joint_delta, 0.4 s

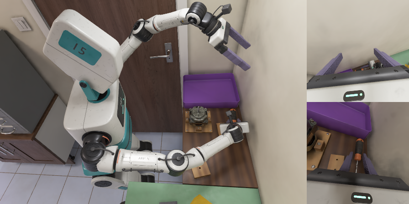R joints 75 11 -84 37 -62 46 -75, 706 8 24, 33 67 -67, 95 -22 24, 39. L joints 128 10 -98 51 -78 65 22, 688 23 467, 71 -29 -65, -38 -92 0, 128. Torso joints 283. Base. Camera 347 -581 970, -6 66 -75, 99 -8 -15

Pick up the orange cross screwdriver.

R501499500499500500501461 B500500500
